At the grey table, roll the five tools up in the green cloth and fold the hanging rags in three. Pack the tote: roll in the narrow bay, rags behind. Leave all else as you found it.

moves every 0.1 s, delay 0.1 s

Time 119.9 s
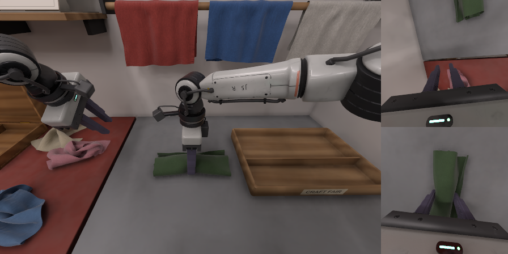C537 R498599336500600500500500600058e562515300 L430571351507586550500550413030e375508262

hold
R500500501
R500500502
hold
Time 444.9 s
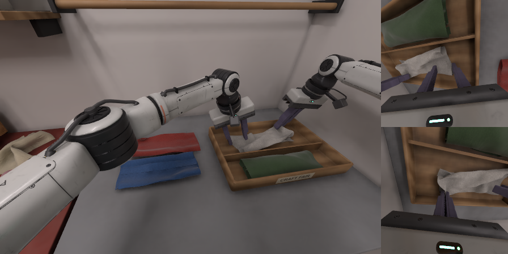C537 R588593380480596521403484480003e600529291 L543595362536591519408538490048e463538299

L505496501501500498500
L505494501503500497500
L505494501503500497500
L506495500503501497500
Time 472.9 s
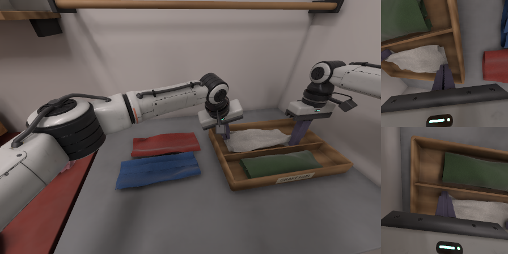C537 R595598357501600494401500484000e605525286 L533595366532588534407535496002e447536303

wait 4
R502503499
hold
R504503499
R506503499
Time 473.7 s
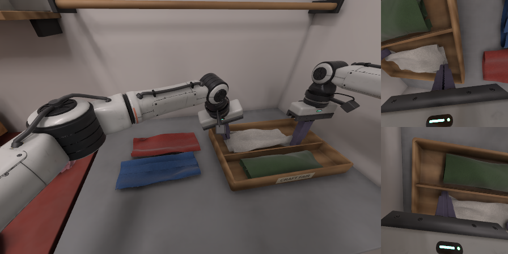C537 R595598356501600494401500484000e605525286 L533595366532588534407535496002e447536303

R506503499
R506503499
R506502500
R506502500
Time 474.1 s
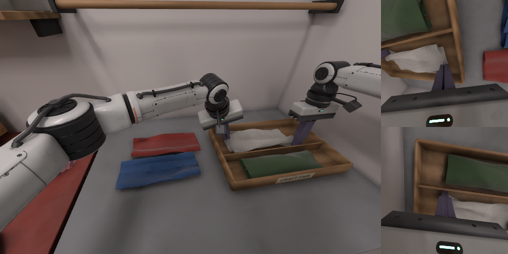C537 R597598356500600494401499484000e606525286 L533595366532588534407535496002e447536303

R505502500
R504502500
hold
hold
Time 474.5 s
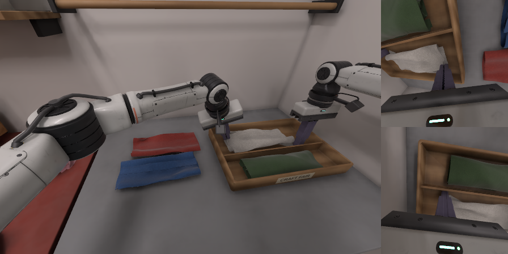C537 R599598356501600494401500484000e606525286 L533595366532588534407535496002e447536303

R499502500499500499500 L501501500498500500500
R497501500 L502502500497500499511
R496498499 L501502501497500499500
R497494499 L501501500497500500500
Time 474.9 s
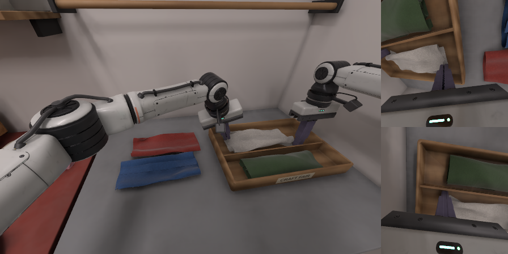C537 R597598356502600493401500484000e605525287 L533595366533589531407536495002e449537303

R499490498
R499488497
R499492498
L499500500
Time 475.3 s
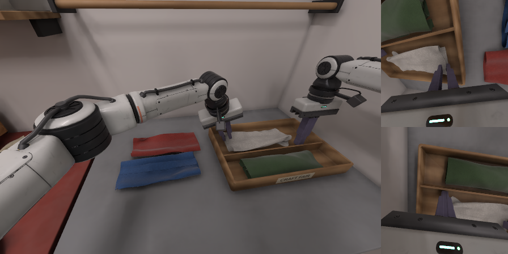C537 R597594356502600493401500484000e605524286 L533595366533590530407536494013e450537303

R500500500 L497499500500499501500
L495497499499499501500
L493494497498499502500e498493500
L493492496498499502500e500490501
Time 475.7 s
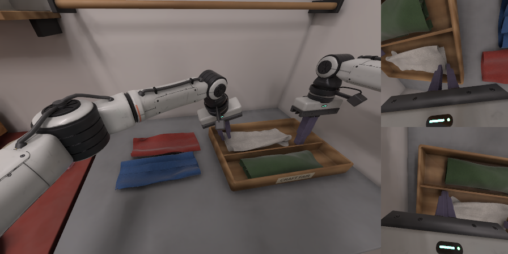C537 R597594355502600493401500484000e605523286 L532594366531590529406535493013e449536303

L495490496498500502500
L496489495498500501500
L499490493497500500500
L501493491496500500500
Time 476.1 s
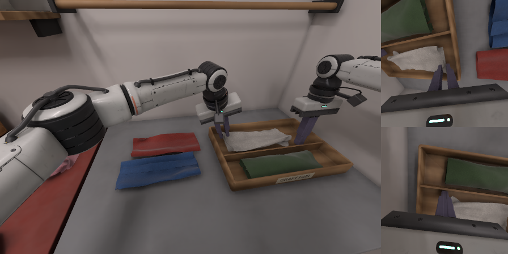C537 R597594355502600493401500484000e605523286 L530590363529592526406532491013e448532303

L504497490496500500500
L506499490495500500497
L508500490495500499500
L509501490496500499500
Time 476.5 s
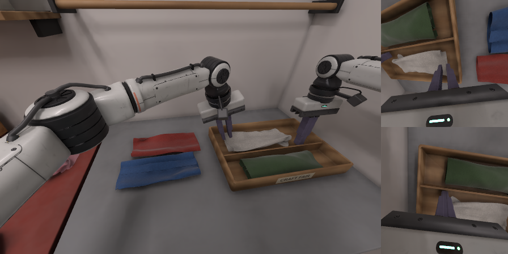C537 R597594355502600493401500484000e605523286 L531589359529593520406532489013e450532302

L509501491496500499500
L510500491496500500500
L509500493497500500500
L508500494498500499500
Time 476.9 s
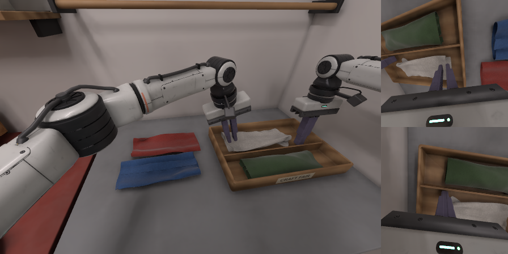C537 R597594355502600493401500484000e605523286 L536589355530594515406532487010e454533302

L506500495498500499500
L504500496499500500503
L503500498
L501500500500500500500
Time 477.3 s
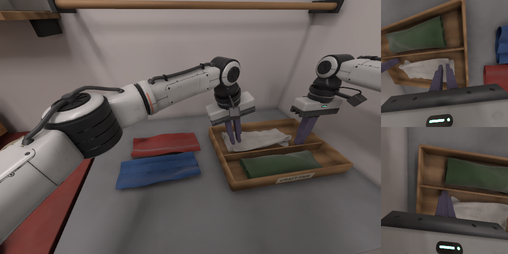C537 R597594355502600493401500484000e605523286 L538589353531594513406532487010e456533301

hold
L499500500500500500503
L500500500500500500496
hold
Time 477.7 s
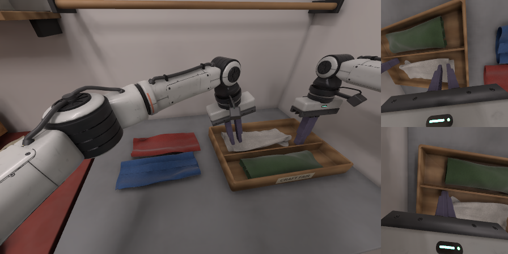C537 R597594355502600493401500484000e605523286 L538589353531594513406532487014e457533301

hold
hold
R498500500 L500500498
R495500500 L501501497499500500497
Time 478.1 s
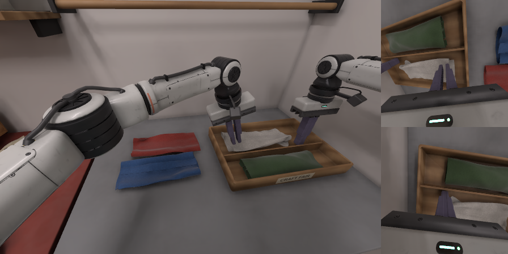C537 R597594355502600493401500484000e605523286 L538589353531594512406532487009e457533301

R492499499 L502503496
R491499499 L503504494499500499497
R491500499501500500500 L503504494499500499500
R491500500 L502505495
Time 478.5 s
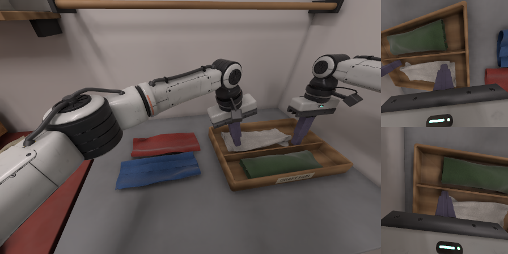C537 R593594355502600493401501484000e606523286 L539590351532594511407533486000e456534301

R492500500501500501500 L502507495499500500500
R491501501502500501500 L501508497498500500500
R492503502 L501507498
R495505503501500500500 L501507498
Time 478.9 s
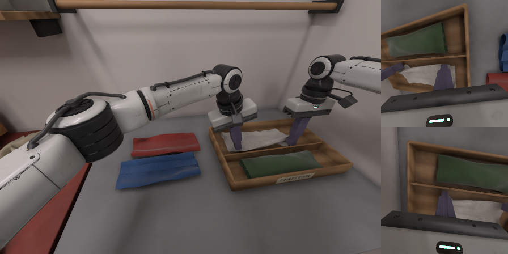C537 R590594355501600495401500484000e606523285 L540593350532594509407533485000e456535301

R497507502 L500507499
R499507501 L500506500
R500505500 L500505500499500500500
R500504500 L500504500
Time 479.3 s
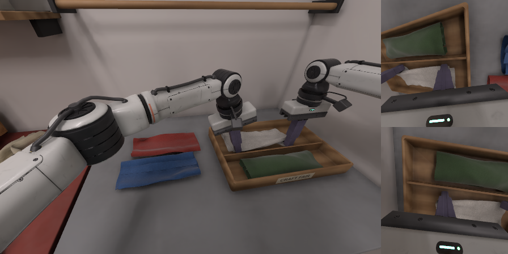C537 R589597356501600496401500484000e605524286 L540596349532594509407533485000e456537301

hold
hold
hold
R500501500 L501501500
R500503500 L502504500
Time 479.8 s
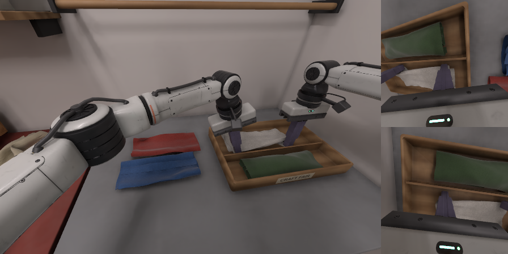C537 R589598356501600496401500484000e606525286 L540597349532594508407533485000e457537301

R500504500 L502507501
L501507501
L501507501
R500503500
